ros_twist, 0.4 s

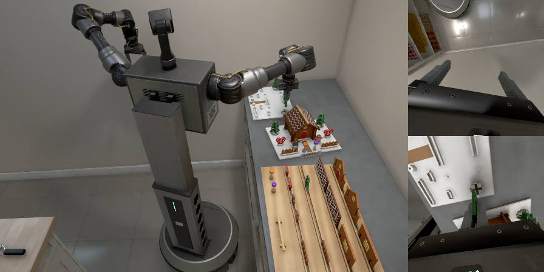R 554 -438 134, -1 0 -100, 39 -92 -1, 7. L 441 455 333, 0 0 -100, 0 100 0, 110. Base. Camera -922 -598 1189, 66 33 -67, 36 -93 -10

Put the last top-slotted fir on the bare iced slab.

right_twist: {linear: {x: 0.014, y: 0.000, z: -0.088}, angular: {x: 0.01, y: 0.00, z: -0.01}}
right_gripper: {position: 0.004}
left_twist: {linear: {x: 0.000, y: 0.000, z: 0.000}, angular: {x: 0.00, y: 0.00, z: 0.00}}
left_gripper: {position: 0.110}
cmd_vel: {linear: {x: 0.000, y: 0.000}, angular: {z: 0.000}}
